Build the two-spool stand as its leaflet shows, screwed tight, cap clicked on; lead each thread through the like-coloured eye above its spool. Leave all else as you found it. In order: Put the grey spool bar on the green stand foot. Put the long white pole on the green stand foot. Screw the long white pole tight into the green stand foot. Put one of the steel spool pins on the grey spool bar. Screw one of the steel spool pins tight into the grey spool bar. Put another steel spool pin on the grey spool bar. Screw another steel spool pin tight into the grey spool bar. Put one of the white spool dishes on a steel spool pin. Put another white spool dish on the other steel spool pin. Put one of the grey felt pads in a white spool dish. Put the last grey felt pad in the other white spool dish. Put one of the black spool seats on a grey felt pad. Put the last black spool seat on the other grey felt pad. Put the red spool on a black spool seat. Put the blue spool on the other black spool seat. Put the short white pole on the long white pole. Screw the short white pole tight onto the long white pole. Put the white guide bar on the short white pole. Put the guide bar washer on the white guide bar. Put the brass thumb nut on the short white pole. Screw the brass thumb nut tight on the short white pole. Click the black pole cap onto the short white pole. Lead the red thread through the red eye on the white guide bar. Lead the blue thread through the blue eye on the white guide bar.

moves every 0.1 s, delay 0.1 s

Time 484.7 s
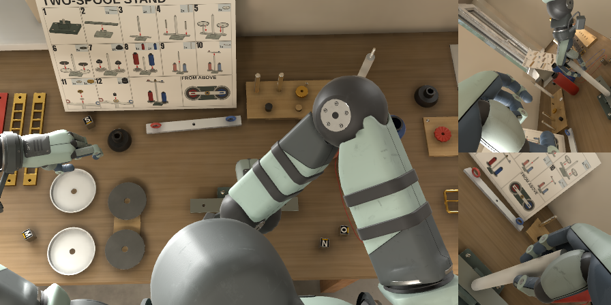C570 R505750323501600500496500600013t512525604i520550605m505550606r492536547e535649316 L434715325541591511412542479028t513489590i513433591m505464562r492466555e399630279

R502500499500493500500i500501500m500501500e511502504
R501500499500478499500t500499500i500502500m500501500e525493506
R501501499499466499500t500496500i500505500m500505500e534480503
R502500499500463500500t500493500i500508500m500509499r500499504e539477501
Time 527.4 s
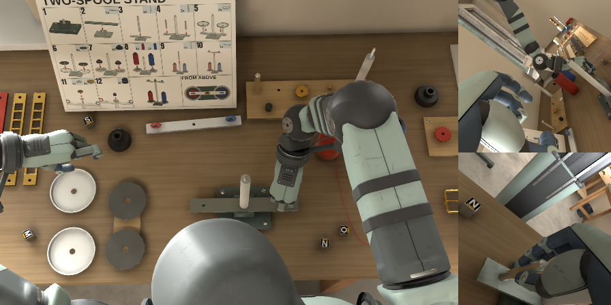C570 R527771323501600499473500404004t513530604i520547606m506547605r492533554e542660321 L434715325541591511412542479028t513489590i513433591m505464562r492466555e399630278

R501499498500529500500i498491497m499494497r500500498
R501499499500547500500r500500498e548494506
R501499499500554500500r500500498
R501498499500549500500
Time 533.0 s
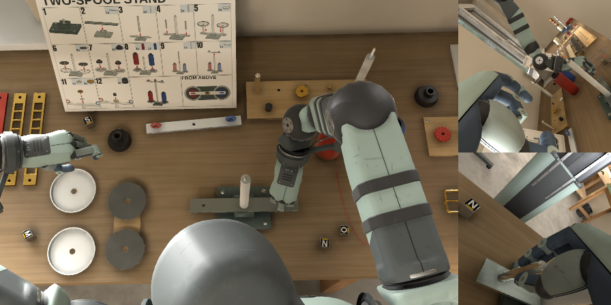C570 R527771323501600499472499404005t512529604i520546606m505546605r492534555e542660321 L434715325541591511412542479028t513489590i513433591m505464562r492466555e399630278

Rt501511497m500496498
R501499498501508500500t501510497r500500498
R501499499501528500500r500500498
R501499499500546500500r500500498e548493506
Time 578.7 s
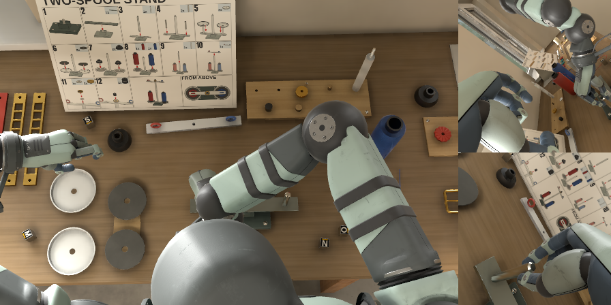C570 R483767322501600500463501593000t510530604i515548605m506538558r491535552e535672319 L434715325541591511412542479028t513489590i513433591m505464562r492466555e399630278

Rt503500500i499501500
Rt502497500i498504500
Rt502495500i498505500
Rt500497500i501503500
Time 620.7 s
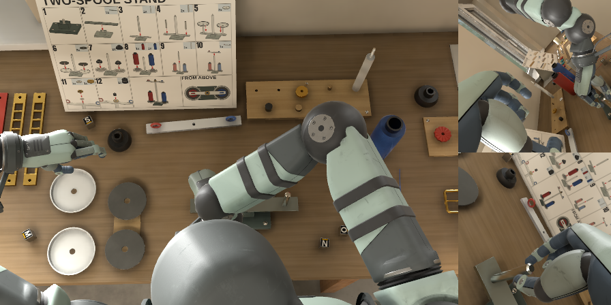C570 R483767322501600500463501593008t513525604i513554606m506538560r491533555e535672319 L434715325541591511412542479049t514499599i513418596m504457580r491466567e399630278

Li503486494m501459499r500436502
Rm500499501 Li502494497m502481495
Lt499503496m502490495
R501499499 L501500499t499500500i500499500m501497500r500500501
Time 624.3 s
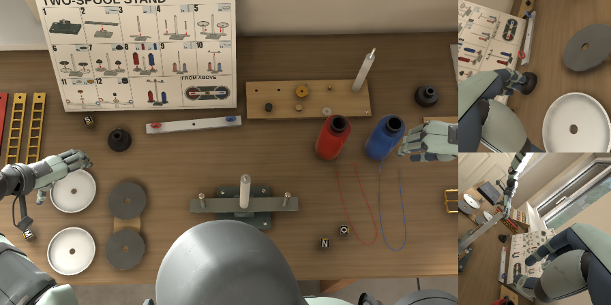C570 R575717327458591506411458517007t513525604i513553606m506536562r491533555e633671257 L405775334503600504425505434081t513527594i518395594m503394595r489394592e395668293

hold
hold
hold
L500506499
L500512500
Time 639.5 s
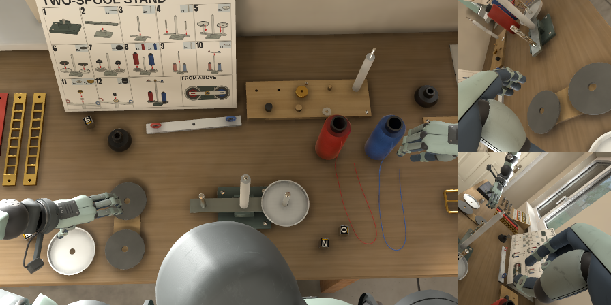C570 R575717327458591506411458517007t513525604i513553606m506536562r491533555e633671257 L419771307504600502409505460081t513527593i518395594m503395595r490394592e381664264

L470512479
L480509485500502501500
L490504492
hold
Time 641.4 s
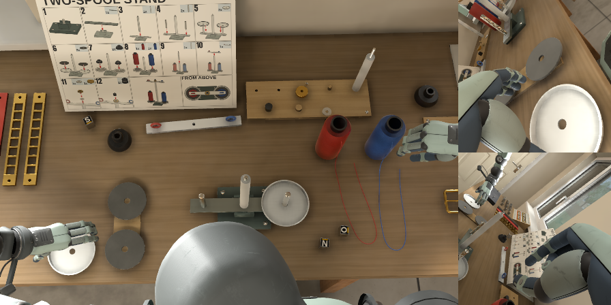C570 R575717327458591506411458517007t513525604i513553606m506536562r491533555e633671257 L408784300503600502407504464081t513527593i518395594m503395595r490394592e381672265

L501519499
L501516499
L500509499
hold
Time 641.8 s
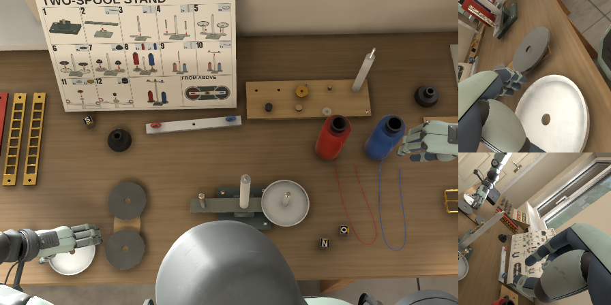C570 R575717327458591506411458517007t513525604i513553606m506536562r491533555e633671257 L408792300503600502407504464081t513527593i518395594m503395595r490394592e384678271

L500500499
Li500500501m500501501r500501501
Lt500497503i500504503m500504504r500505504
hold
Lt500497502i500506504m500505503r500505504
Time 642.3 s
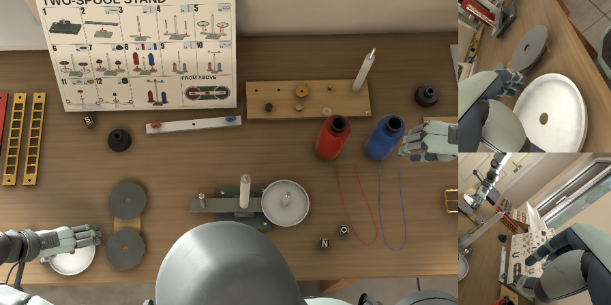C570 R575717327458591506411458517007t513525604i513553606m506536562r491533555e633671257 L408792300503600502407504464081t513525595i518397596m503396597r490397594e384679272

Lt500498502i500505504m500506504r500505503
Lt500498501i500504503m500506503r500505503
Lt500498501i500506503m500505503r500506503
Lt500497502i500507504m500505503r500505503
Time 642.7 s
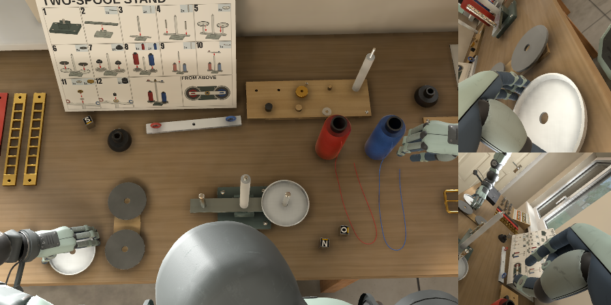C570 R575717327458591506411458517007t513525604i513553606m506536562r491533555e633671257 L408792300503600502407504464081t513522597i518403600m503403601r490403598e384679272

Lt500495503i500502501m500505503r500504503
Lt500500499i500500499m500505503r500504502
Lt500498501i500505502m500501500r500506502
Lt500495502i500508503m500502500
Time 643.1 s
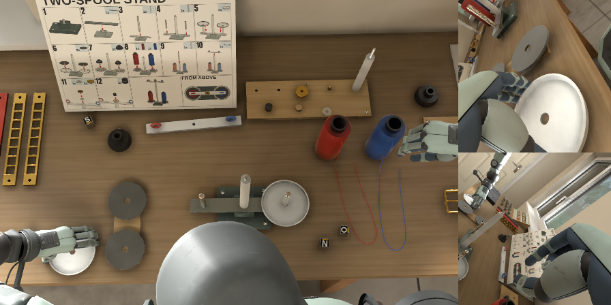C570 R575717327458591506411458517007t513525604i513553606m506536562r491533555e633671257 L408792300503600503407504464081t513521597i518404600m503406604r490408601e384679271

Lt500490504i500509504m500503500
Lt500489504i499509503r500503501
Lm500504500
Lt498492503i499511504
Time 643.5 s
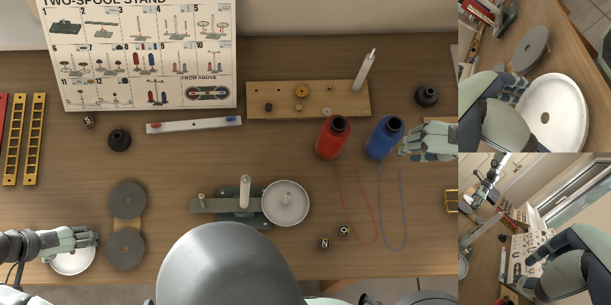C570 R575717327458591506411458517007t513525604i513553606m506536562r491533555e633671257 L408792300503600502407504464081t514518599i518405601m503406603r490410602e384679271

Lr500504501
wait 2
L499490499t497492502i500511504
L501480500
L508474503e493482484
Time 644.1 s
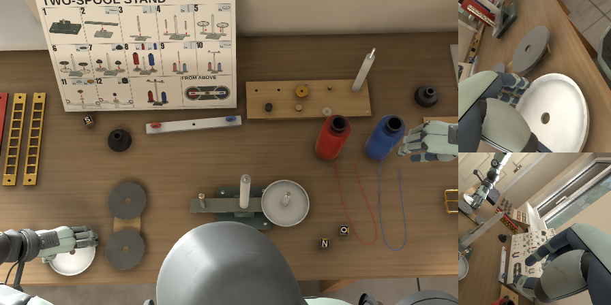C570 R575717327458591506411458517007t513525604i513553606m506536562r491533555e633671257 L407790300503600502407504464081t513519599i518405602m503406603r489410602e383677271

L517474505500499500500
L532479511500498500500t497494502m501505502r501504501
L544484517500498500500
L549485519
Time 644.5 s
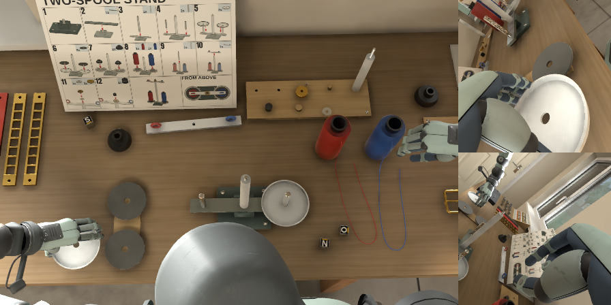C570 R575717326458591506411458517007t513525604i513553606m506536562r491533555e633671257 L415781303503600503408504462081t513518599i518405602m503406603r489410602e381671265

L549482519500499500500
L548478518500498499500
L547475516e508492519
L546474515500499500500
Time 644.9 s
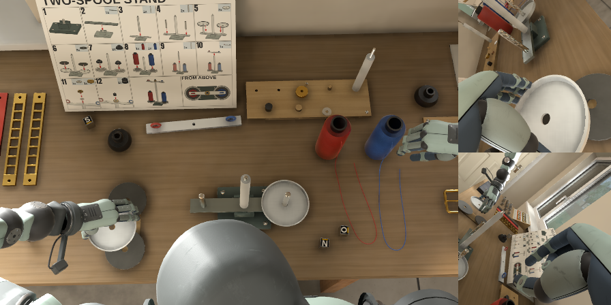C570 R575717327458591506411458517007t513525604i513553606m506536562r491533555e633671257 L435773311503600502409504460081t512519599i518406602m503406604r490410602e385667275

L547474516500499500500
L548476516501498499500
L549478515
L550481512500498500500
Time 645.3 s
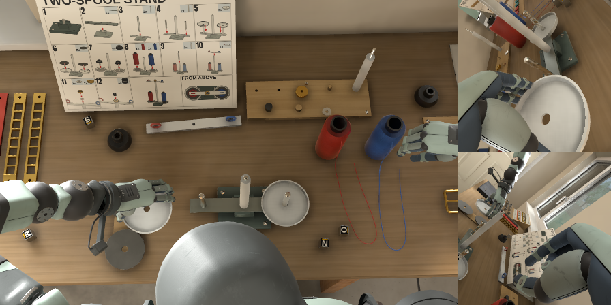C570 R575717327458591506411458517007t513525604i513553606m506536562r491533555e633671257 L456763319504600503409504458081t512519599i518406602m503406604r490410602e390663286

L550485510
L544491506500499499500e529499530
L535497504500499499500t499494501i498510503e524504523
L519506502
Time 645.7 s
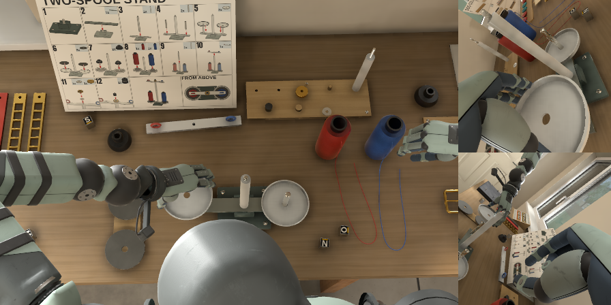C570 R575717327458591506411458517007t513525604i513553606m506536562r491533555e633671257 L476757323504600503410504456081t512519599i518406602m503406604r490410602e403660300

L506512500
L499510499
hold
L499500499
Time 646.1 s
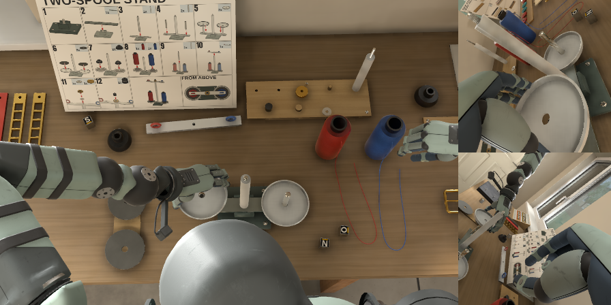C570 R575717327458591506411458517007t513525604i513553606m506536562r491533555e633671257 L482760324504600502411505455081t513518599i518406602m503407604r490410602e407664304

hold
hold
hold
hold
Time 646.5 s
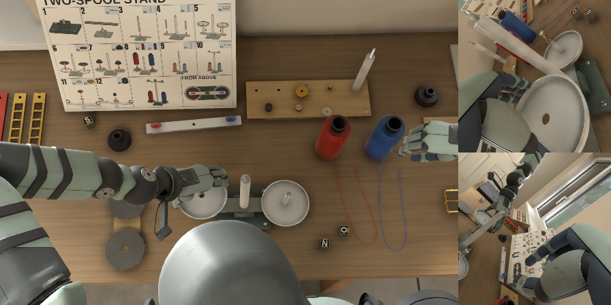C570 R575717327458591506411458517007t513525604i513553606m506536562r491533555e633671257 L482760324504600503411505456081t513518599i518406602m503407604r490410602e407664305

L499501499
L499503499
L499504499
L499503499
L499503499
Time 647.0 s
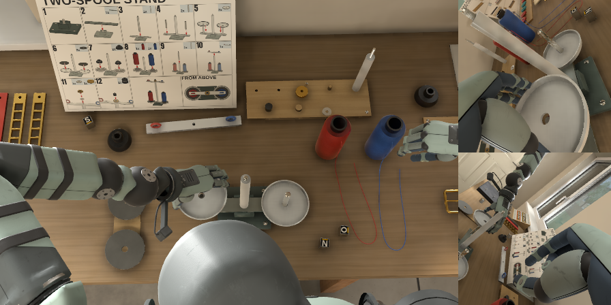C570 R575717327458591506411458517007t513525604i513553606m506536562r491533555e633671257 L482762324504600502411505455081t513518599i518406602m503407604r490410602e408665305

L499504499t497495502i499511504m501504500r501505501
L499504499
L499503499
hold
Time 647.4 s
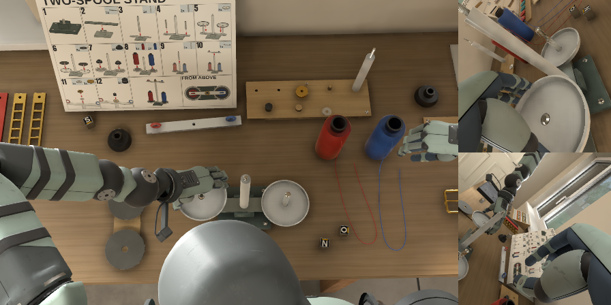C570 R575717327458591506411458517007t513525604i513553606m506536562r491533555e633671257 L481763324504600503411505456081t512519599i518406602m503407603r490411602e408666305

hold
L499500499
Lt499494502i499509503
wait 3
L498499498
hold
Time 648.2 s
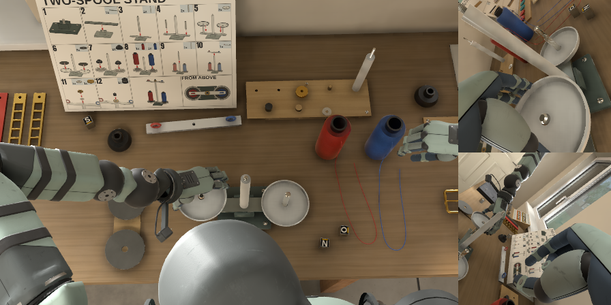C570 R575717327458591506411458517007t513525604i513553606m506536562r491533555e633671257 L481764324504600503411505456081t512520599i518406602m503407603r490411602e408667305

hold
L499499499
hold
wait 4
L498508498
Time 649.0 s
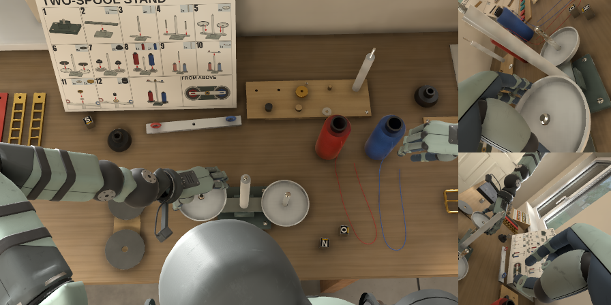C570 R575717327458591506411458517007t513525604i513553606m506536562r491533555e633671257 L481764324504600503411505456081t512519599i518406602m503407603r490411602e408666305

L498516498
L498523499
L498526499
L499524498
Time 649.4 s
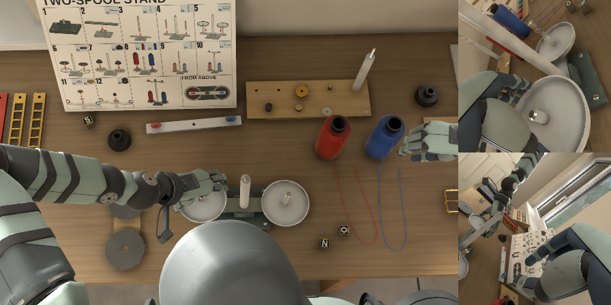C570 R575717327458591506411458517007t513525604i513553606m506536562r491533555e633671257 L481769324504600503411505456081t512519599i518406602m503407603r490411602e409671306

L499520498
L498515499
L498511499
L499507498
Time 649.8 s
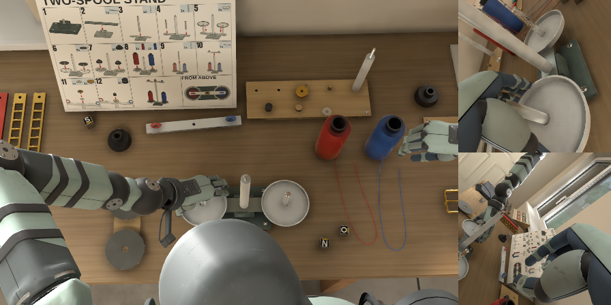C570 R575717327458591506411458517007t513525604i513553606m506536562r491533555e633671257 L481778324504600503411505456081t512519599i518406602m503407603r490411602e412677307

Lt500495502i499507502m500503501r500504501
Lt500499501i500502501m500501500r500501500
Lt500501500i500499500m500499500r500499500
Lm500499499
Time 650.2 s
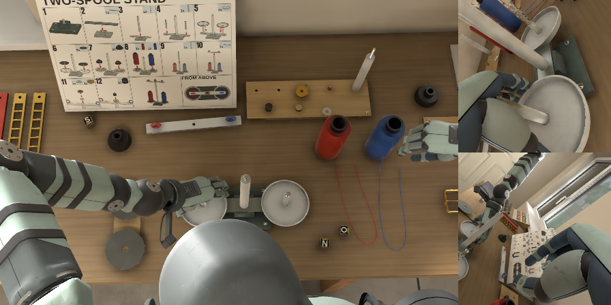C570 R575717327458591506411458517007t513525604i513553606m506536562r491533555e633671257 L481780324504600503411505456081t513520599i518405602m503406603r490410601e412679308

Lt499501499i500500499r500499500
Li500499499m500499499
Lt500503498i500497498m500497498r500497499
Lt499505496i500490493m500493495r500492496
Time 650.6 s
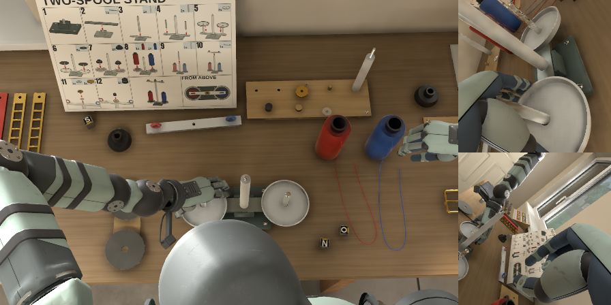C570 R575717327458591506411458517007t513525604i513553606m506536562r491533555e633671257 L481780324504600503411505456081t512521598i518405602m503405602r489409601e412679308

Li500489493m500493495r500492495
Lt500501499i500494495r500493495
Li500497497r500494496
Lt501499501i500498498
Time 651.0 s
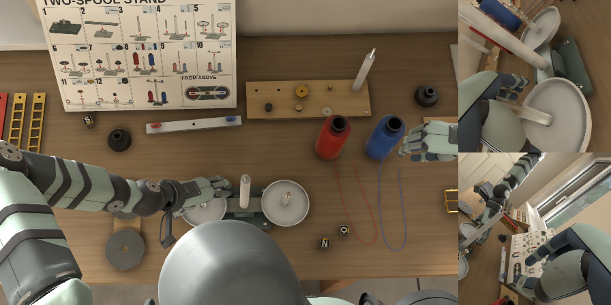C570 R575717327458591506411458517007t513525604i513553606m506536562r491533555e633671257 L481780324504600503411505456081t511526595i518399598m503398597r489401597e412679308

Lt501499500i500498497
hold
hold
hold
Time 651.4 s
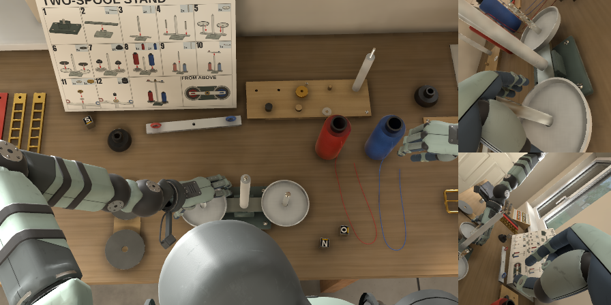C570 R575717327458591506411458517007t513525604i513553606m506536562r491533555e633671257 L481780324504600503411505456081t513524595i518399597m503397597r489397594e412679308

hold
hold
L499489499
L499477499
L499465500e490475495
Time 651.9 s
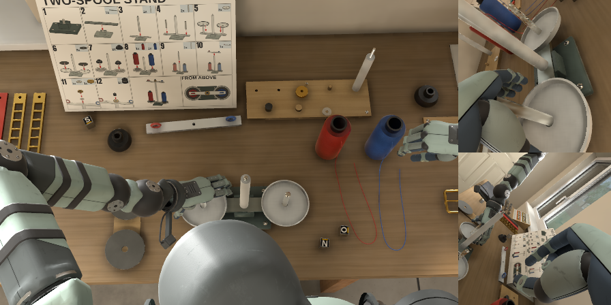C570 R575717327458591506411458517007t513525604i513553606m506536562r491533555e633671257 L481779324504600503411505456081t513524595i518398596m503397597r489397594e412678308

L497460500t500498501i500502501m500501501r500503502
L487468504500502500500t500496503i500504503m500504503r500505503
L475484508500505500500t500497502i500502501m500501500
L461501509500510501500t500500501i500500501m500501500r500502501
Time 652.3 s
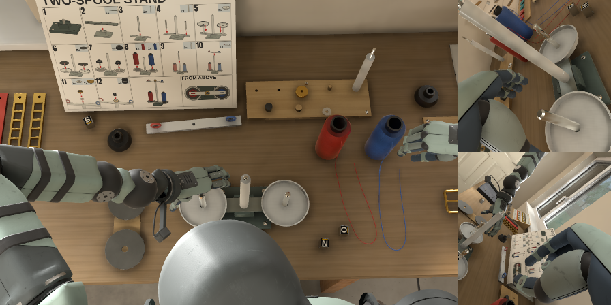C570 R575717327458591506411458517007t513525604i513553606m506536562r491533555e633671257 L479764325504600503410505456081t513522596i518399597m503398598r489399596e407666304

L452513507500514501500t500499501i500501500m501500500
L447517503500516501500t500499500i500502501m500501501
L446516499500517501500t500500499m500500501
L447513498500516501500t500499500i500499500m500499500e491504491
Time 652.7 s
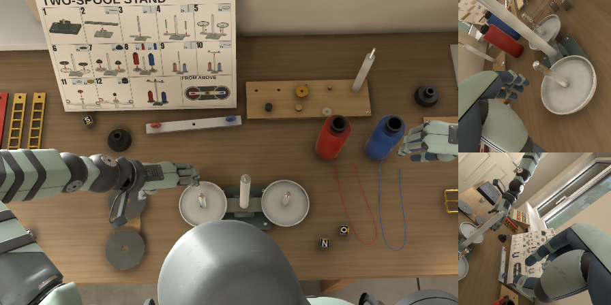C570 R575717327458591506411458517007t513525604i513553606m506536562r491533555e633671257 L458768328503600502403503477081t513520598i518401598m503400598r489401597e400664297

L451511499499514501500t500497502i500501501m500501500
L462508499499511501500t500492503i500503501m500502500
L475505500500507501500t500500501i500501500m500501500
L487503500t500499501i500502501m500501501
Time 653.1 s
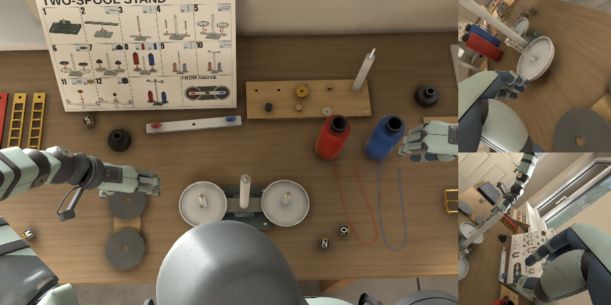C570 R575717327458591506411458517007t513525604i513553606m506536562r491533555e633671257 L439772328502600501400502495081t513516600i518403599m503401599r489401597e398665296

L496501499500501500500t500497501i500503501m500502501
Lt500492502i500505502
Lt500503498i500497499m500499500
Li500496499m500499501
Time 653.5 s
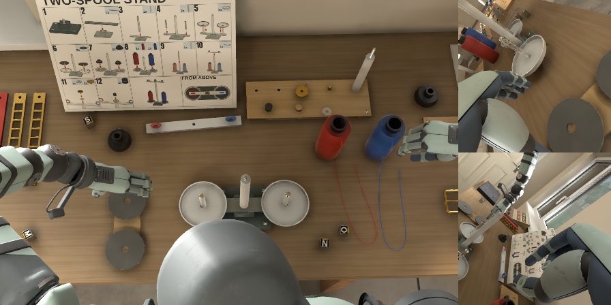C570 R575717327458591506411458517007t513525604i513553606m506536562r491533555e633671257 L437773328502600501400502497081t513513601i517406600m503402599r489401597e398665296

hold
L501499500
Lm500501500
hold
